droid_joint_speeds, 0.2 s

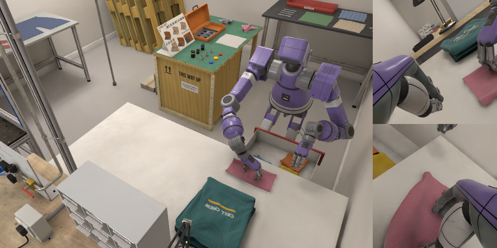R joints 90 13 -69 56 93 -66 -61, 568 28 815, 0 0 -100, -4 100 0, 55, tips 15 12 124, 21 82 125, 4 83 125, -13 80 122. L joints 24 36 -9 139 8 -71 34, 468 212 903, 37 0 -93, -93 1 -37, 0, tips 15 -42 124, 21 -52 126, 4 -51 125, -13 -51 122. Torso joints 413. Base. Camera 1580 289 2067, -62 -42 -67, -55 83 -2

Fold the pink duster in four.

[0.00, 0.00, 0.00, 0.00, 0.00, 0.00, 0.00, 0.64, 0.005, 0.039, -0.005, 0.000, -0.022, 0.000, 0.000, -0.017, 0.000, 0.000, 0.000, 0.000, 0.00, 0.00, 0.00, 0.00, 0.00, 0.00, 0.00, 1.00, -0.005, -0.003, -0.001, 0.000, 0.000, 0.000, 0.000, 0.000, 0.000, 0.000, 0.000, 0.000, 0.000, 0.000, 0.000, 0.00]
